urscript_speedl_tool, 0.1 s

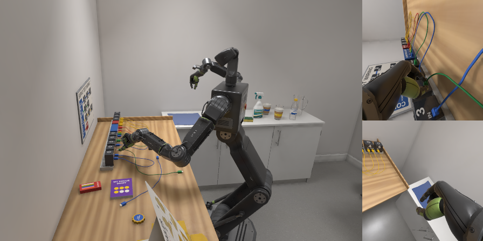R 109 451 1959, -5 100 -2, -61 -2 79, 7, tips 15 31 125, 15 63 125, 7 44 74, -10 40 66, -21 39 59. L -343 726 1425, -75 65 -6, 6 -2 -100, 1, tips 15 -35 124, 18 -58 126, 7 -45 63, -10 -43 55, -22 -42 51. Base. Camera 781, 1 35 94, 100 -3 0

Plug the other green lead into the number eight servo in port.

speedl(in_tool([0.000, 0.000, 0.000, 0.00, 0.00, 0.00]), a=5) # right
rq_move(237) # right
set_thumb([0.000, 0.000, 0.000]) # right
set_index([0.000, 0.000, 0.000]) # right
set_middle([0.000, 0.000, 0.000]) # right
set_ring([0.000, 0.000, 0.000]) # right
set_little([0.000, 0.000, 0.000]) # right
speedl(in_tool([-0.011, 0.004, 0.012, 0.00, 0.00, 0.00]), a=5) # left
rq_move(255) # left
set_thumb([0.009, -0.003, -0.002]) # left
set_index([0.000, 0.000, 0.000]) # left
set_middle([0.000, 0.000, 0.000]) # left
set_ring([0.000, 0.000, 0.000]) # left
set_little([0.000, 0.000, 0.000]) # left
set_base([0.000, 0.000, 0.00])
